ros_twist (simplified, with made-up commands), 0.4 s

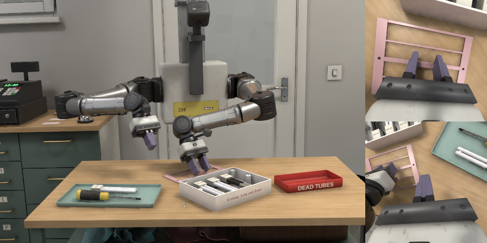R 539 -233 125, 59 25 -77, 39 -92 0, 0. L 545 -62 26, 54 29 -79, 47 -88 0, 35. Base. Camera 2008 -307 496, -97 12 -19, 13 99 -3

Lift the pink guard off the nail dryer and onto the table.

right_twist: {linear: {x: 0.000, y: 0.000, z: 0.000}, angular: {x: 0.00, y: 0.00, z: 0.00}}
right_gripper: {position: 0.001}
left_twist: {linear: {x: -0.001, y: -0.001, z: -0.001}, angular: {x: 0.00, y: 0.00, z: 0.00}}
left_gripper: {position: 0.056}
cmd_vel: {linear: {x: 0.000, y: 0.000}, angular: {z: 0.000}}
